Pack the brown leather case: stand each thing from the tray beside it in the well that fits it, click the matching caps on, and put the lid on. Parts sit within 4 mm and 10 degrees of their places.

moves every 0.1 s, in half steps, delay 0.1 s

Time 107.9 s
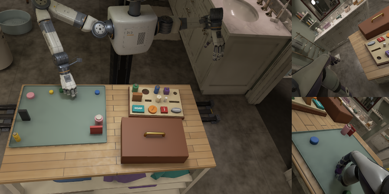C551 R430785471500600500549500413014t515531624i523559626m506559625r490540565l479539558e382688547 L633715519500600500467500594096t515512623i521394624m504394625r487393622l472396602e649716604

R532456489500496500500i498489496m500490496r500500497l501501498
R557452480500494500500t501518494l501501498
R584458471500492500500r500500497l501501498
R600464465500490500500r500500497l500500498
R609470465500488500500
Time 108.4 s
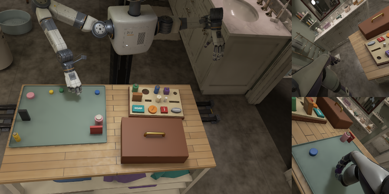C551 R441775467500600500552500415012t515531624i524559625m507559625r490540561l479540555e381690544 L633715519500600500467500594096t515512623i521394624m504394625r487393622l472396602e649716604

R610470468500488500500m499491496r500501497l500500498
R611470475500490500500
R611468480500490500500
R613468485500488500500t501519494r500501499l500501499
R615468486500488500500e570636365
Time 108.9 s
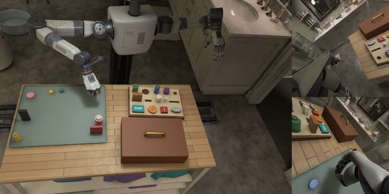C551 R469767460500600500560500420012t515531624i524559625m506559625r490541557l479541552e381714518 L633715519500600500467500594096t515512623i521394624m504394625r487393622l472396602e649716604

R614468492500488500500
R615466497500488500500r499501499l500501499
R614468504500488500500
R616468509500488500500
R614472513498488499500
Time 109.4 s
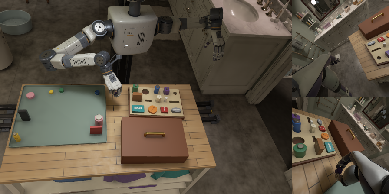C551 R498759458500600501568500427012t515532624i524559625m506559625r490542556l478542551e404740486 L633715519500600500467500594096t515512623i521394624m504394625r487393622l472396602e649716604

R614476517500488500500
R614484523500488500500
R614492528500488500500
R615498533498488499500
R614500537498488499500e618504474
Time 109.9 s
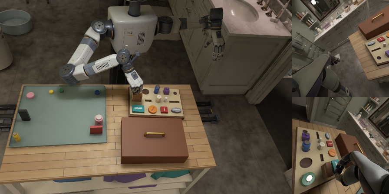C551 R526754463500600501575500434012t515532624i524559625m506559625r490542556l478542551e434743468 L633715519500600500467500594096t515512623i521394624m504394625r487393622l472396602e649716604

R611502542498488499500e614504483
R609504546500488500500e610502490
R605506550500490500500e605500497
R603510554501490498500e603498505
R597514556499490497500e591482505
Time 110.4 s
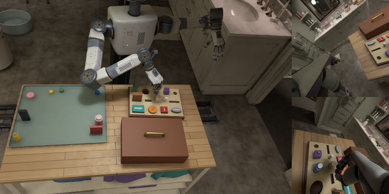C551 R554754473499600500582501442012t515532624i524559625m506559625r490542556l478542551e464743464 L633715519500600500467500594096t515512623i521394624m504394625r487393622l472396602e649716604

R588522551498490499500e573476505
R568530543500492500500e556488508
R549534531501494498500
R527532518
R512522508
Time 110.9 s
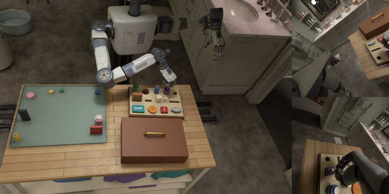C551 R575761485499600500586500449012t515532624i524559625m506559625r490542556l478542551e482741466 L634715519500600500467500594096t515512623i521394624m504394625r487393622l472396602e649716604

R503512504
hold
R500502500
hold
hold
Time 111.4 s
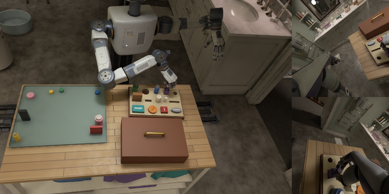C551 R576764486500600500586500449012t515532624i524559625m506559625r490542556l478542551e482742467 L633715519500600500467500594096t515512623i521394624m504394625r487393622l472396602e649716604

hold
R499502497500500496500
R499504497499500493500
R499508497
R499512497
R500518500
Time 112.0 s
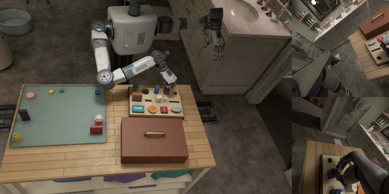C551 R576765486503600500586497449012t515532624i524559625m506559625r490542556l478542551e481744467 L633715519500600500467500594096t515512623i521394624m504394625r487393622l472396602e649716604

R500522500
R500522500
R500520500t500519493r500501500
R500516500
R500516500
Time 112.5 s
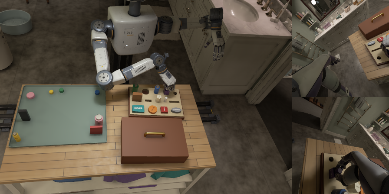C551 R576769486504600499586496449012t515532624i523558625m506559625r490542556l478542551e480746467 L633715519500600500467500594096t515512623i521394624m504394625r487393622l472396602e649716604

R500516500502500501500
hold
hold
R500508500t501509497i499495498m500495498
R500502500t500499500i500499500m500499500
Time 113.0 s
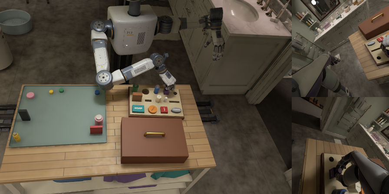C551 R576769486504600500586496449012t514532623i524558625m506559625r490543556l478542551e479746467 L633715519500600500467500594096t515512623i521394624m504394625r487393622l472396602e649716604

R500500500t500498500i500502500m500502500
R500498500t500496500i500504500m500504500
R498488499t500494500i500509500m500509500r500499502l500499501
R498472499t500494501i500509500m500509500r500498504l501498505e505490498
R493448496t501498501i500505500m500505500r500499503l500499503e504480496
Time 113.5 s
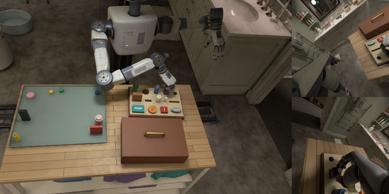C551 R576768485504600500586497449021t514527623i524563625m506564625r490543556l478542551e480745467 L633715519500600500467500594096t515512623i521394624m504394625r487393622l472396602e649716604

R482430491t501496501i500506500m500506500r500499506l501498505
R462420477t501487500i500515500m500514500l500500503
R445422466i500514500r500499505
R440430463l500500502
R444438465r500500502e453476487
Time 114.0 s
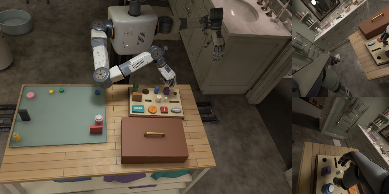C551 R570752481504600500586497449050t515515624i524580626m506580625r490541564l478540557e476737464 L634715519500600500467500594096t515512623i521394624m504394625r487393622l472396602e649716604

R454452472
R464462478t500499500r500500501l501500501
R476474486
R485484490l500499501
R494492495l500499501
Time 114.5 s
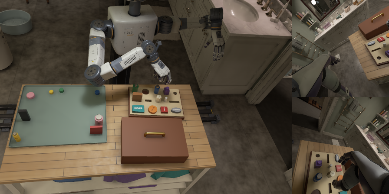C551 R559740475504600500586497449057t515511624i524583625m506583625r490540566l479540559e467732462 L633715519500600500467500594096t515512623i521394624m504394625r487393622l472396602e649716604

hold
hold
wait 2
R499502502502500501500
R501502507505500498500
R503504513510500498500e492496498
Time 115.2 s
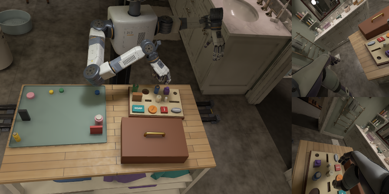C551 R558739474504600500586497449058t515510624i524583625m506583625r490540566l479539560e466731462 L633715519500600500467500594096t515512623i521394624m504394625r487393622l472396602e649716604

R504504520515500496500e492490498
R502504523520502496500e486488497
R504504529524502496500e486490497
R504504533530502495500e483486498
R503502539534504495500e483486498
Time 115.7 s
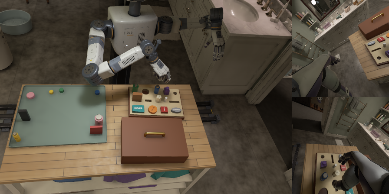C551 R558740480506599514586502448058t515510624i524583625m506583625r490540566l479539560e464729461 L633715519500600500467500594096t515512623i521394624m504394625r487393622l472396602e649716604

R501498543538508495500e479484498
R501496547545510496500e480482499
R501492547551512496500e476480499
R500486549557514497500e471480499
R501476547564518498500e469474500
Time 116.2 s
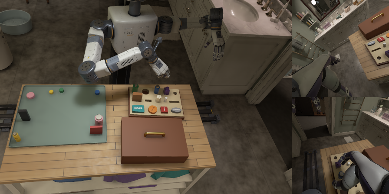C551 R559739493512587547582518446058t515510624i524583625m506583625r490540566l479539560e459725461 L633715519500600500467500594096t515512623i521394624m504394625r487393622l472396602e649716604

R500468545569524501500e468476502 Le499500502
R501458538575528502500e468478502
R503450530580532505500e464478504 Le500502500
R504442518584536506500e462474505
R507434504589542509500e461474507
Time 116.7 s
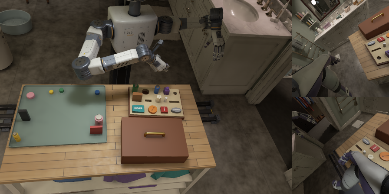C551 R560729505527545585570551450058t515510624i524583625m506583625r490540566l479539560e451719461 L633715519500600500467500594096t515512623i521394624m504394625r487393622l472396602e649716604

R511428487596546510500e460472509
R513426466599548512500e457476510
R513426442603550514500e461472512
R511432420606552513500e460474513
R506438400610556513500e454478515
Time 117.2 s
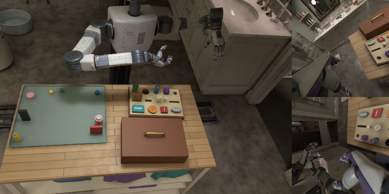C551 R564708499561477576550586486058t515510624i524583625m506583625r490540566l479539560e440712464 L633715519500600500467500594096t515512623i521394624m504394625r487393622l472396602e649716604

R497450380614560513500e453480517
R488466364615560511500e455482518
R474486351619562508500e456478521
R458504343621564505500e453480523
R442522343618564501500
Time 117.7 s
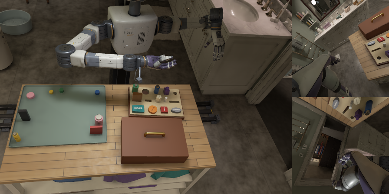C551 R564696465585447491550573546058t515510624i524583625m506583625r490540566l479539560e429706468 L633715519500600500467500594096t515512623i521394624m504394625r487393622l472396602e649716605

R427536347614566497500
R416546355604568494500e464484522
R412550368590568494500e470486519
R406552379577566498500e479484516
R404548392564564503500e484480514
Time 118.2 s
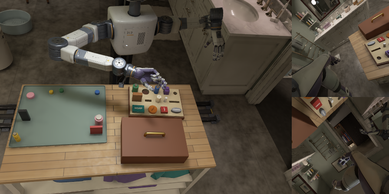C551 R544707424553493416584517552058t515510624i524583625m506583625r490540566l479539560e419702474 L633715519500600500467500594096t515512623i521394624m504394625r487393622l472396602e649716604

R402546410554558509500e491474513
R400544427553554511500e492478512
R401544448553548511500e492480512
R402546469554544509500e489482513
R406546486553538506500e486484515
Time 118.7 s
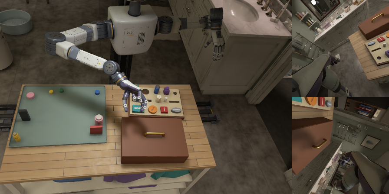C551 R517721402506542409599506510058t515510624i524583625m506583625r490540566l479539560e416697477 L633715519500600500467500594096t515512623i521394624m504394625r487393622l472396602e649716604

R411546500555534501500e480492517
R416544512555532496500e478496518
R423540520553528493500e475500519
R431534526550524489500e472504520
R440530530547522486500e472508520
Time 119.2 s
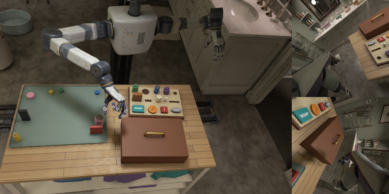C551 R493734404484578440598508484058t515510624i524583625m506583625r490540566l479539560e411695482 L633715519500600500467500594096t515512623i521394624m504394625r487393622l472396602e649716604

R448522532543520486500e475508519
R457518532540516487500e478506518
R464512531537512485500e479508516
R471510530532510485500e482508513
R475506528529510488500e485508513
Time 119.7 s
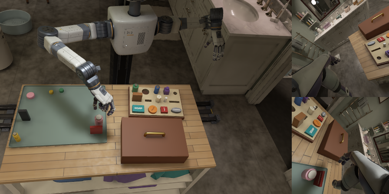C551 R481740413489596475596504471058t515510624i524583625m506583625r490540566l479539560e404697486 L633715519500600500467500594096t515512623i521394624m504394625r487393622l472396602e649716604

R481502524526508488500e488506510
R486500520521506490500e489506508
R487500516515504492500e492502507
R491500513513502493500
R494500508509502496500
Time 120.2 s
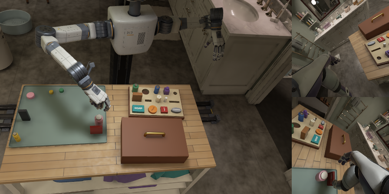C551 R476741420498600496594501466058t515510624i524583625m506583625r490540566l479539560e401699489 L633715519500600500467500594096t515512623i521394624m504394625r487393622l472396602e649716604

hold
R499500502
hold
hold
hold
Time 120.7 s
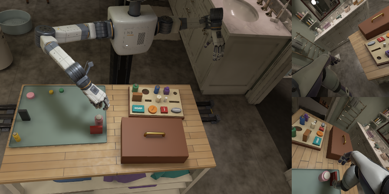C551 R476741421500600500594500465058t515510624i524583625m506583625r490540566l479539560e400699490 L633715519500600500467500594096t515512623i521394624m504394625r487393622l472396602e649716604

R501514498
R501534498
R498564499
R498584499501500498500
R500584500e497520496
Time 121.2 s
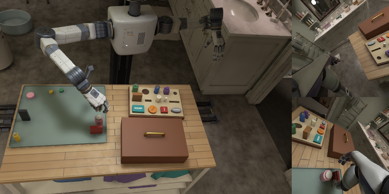C551 R476750421500600500594500465058t515510624i524583625m506583625r490540566l479539560e400701489 L633715519500600500467500594096t515512623i521394624m504394625r487393622l472396602e649716604

R500572500
R500548500
R499532502
R500514500
hold
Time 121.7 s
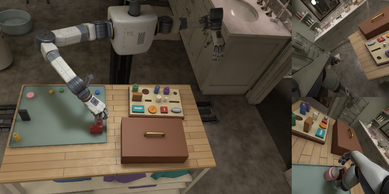C551 R476763421500600500594500465058t515510624i524583625m506583625r490540566l479539560e399706489 L633715519500600500467500594096t515512623i521394624m504394625r487393622l472396602e649716604

hold
hold
R499512502
R499526502499500502500
R499540502
R500544500t500506500i500494500m500494500
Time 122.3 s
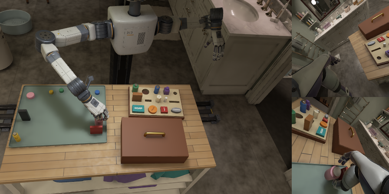C551 R476767421500600500594500465058t515510624i524583625m506583625r490540566l479539560e399707488 L633715519500600500467500594096t515512623i521394624m504394625r487393622l472396602e649716604

R500538500t500513500i500488500m500488500
R500524500i500488500m500488500
R500510500t500501500i500499500m500499500
Rt500504499i499500499m500500499r500500499l500500499
Rt501511498i499497499m500497498r500500497l501500497
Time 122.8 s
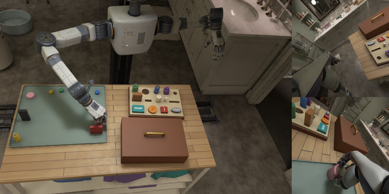C551 R476773421500600500594500465043t515517625i524575626m506575626r490540566l479539560e400709488 L633715519500600500467500594096t515512623i521394624m504394625r487393622l472396602e649716604

R500502500t501514498i499494499m500494498
Rm500494498r500500497l501501497
R500498500t501514497i500491499m500491498r500500497l501501497
R502486501t501514497
R506472505r500500497l500500498e501484503
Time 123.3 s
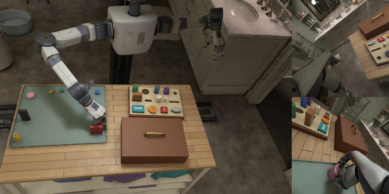C551 R476773421500600500594500465039t515520624i524574625m507575625r490540562l479540555e400709488 L633715519500600500467500594096t515512623i521394624m504394625r487393622l472396602e649716604

R521452520500504500500t501515497r500500497l500500498
R540438536500506500500
R558436554500508500500r500501497l500501498
R571444564500510500500e504482500
R574450571500510500500e508478497
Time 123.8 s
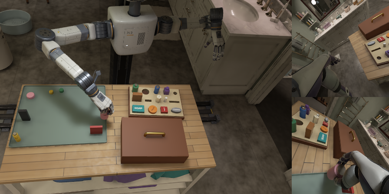C551 R484761430500600500592500460039t515519624i524573625m507574625r490540558l479540552e399704489 L633715519500600500467500594096t515512623i521394624m504394625r487393622l472396602e649716604

R576450572501512498500
R576448572501512498500r500501499l500501499
R578448573503512499500
R579452571502510501500e542444483
R579454571500512500500r499501499e550438485
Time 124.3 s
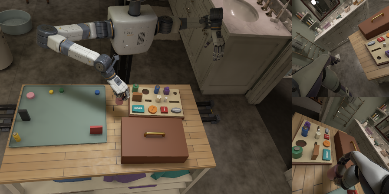C551 R504748448500600500587500451039t515519624i524573625m507574625r490542556l478542551e404696487 L633715519500600500467500594096t515512623i521394624m504394625r487393622l472396602e649716604

R581466574500512500500e560436483
R581480579501512498500e570440481
R583494580501512498500e580440480
R584506578501514498500e593442480
R581522574500512500500
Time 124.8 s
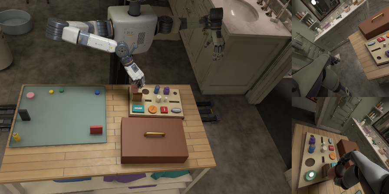C551 R525742467500600500582500443039t515519624i524573625m507574625r490542556l478542551e420680483 L633715519500600500467500594096t515512623i521394624m504394625r487393622l472396602e649716604

R575540569502512501500
R562560560503510499500
R548572547501508498500
R531572531e575518475
R520560519
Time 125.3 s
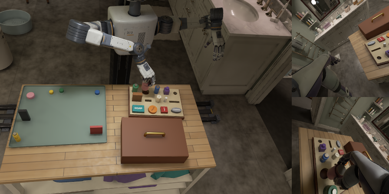C551 R541756482500600500577500436039t515519624i524573625m507574625r490542556l478542551e446674476 L634715519500600500467500594096t515512623i521394624m504394625r487393622l472396602e649716604

R511542510501502498500
R504528504
hold
R500504500
hold
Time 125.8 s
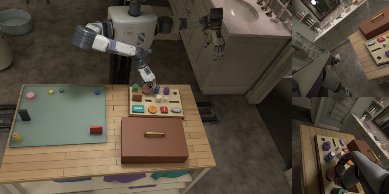C551 R543764484501600501576500435039t515519624i524573625m507574625r490542556l478542551e454679472 L633715519500600500467500594096t515512623i521394624m504394625r487393622l472396602e649716604

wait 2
R499502502498500499500
R498504504
R498508504498502499500
R499512502
R500518500
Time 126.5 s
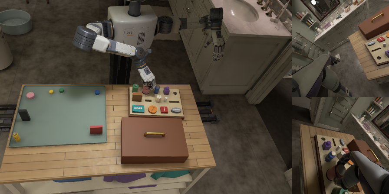C551 R543765484501600500575499434039t515519624i524573625m507574625r490542556l478542551e454680471 L633715519500600500467500594096t515512623i521394624m504394625r487393622l472396602e649716604

R500522500
R500522500t502516497i498492499m499493499r500501500
R500522500e510510494
R500516500
R500512500
